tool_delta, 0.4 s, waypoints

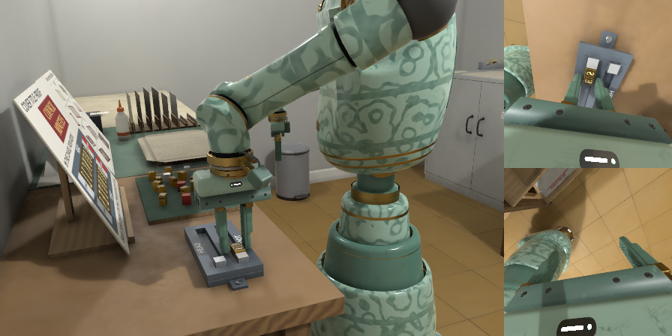R 76 436 1592, 0 100 -1, 4 1 100, 110. L -42 325 659, 0 100 1, -95 0 -31, 26. Base. Camera 1181, -1 29 96, 100 5 0

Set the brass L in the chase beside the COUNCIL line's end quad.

R500500500 L498500487500500501505 B500500500
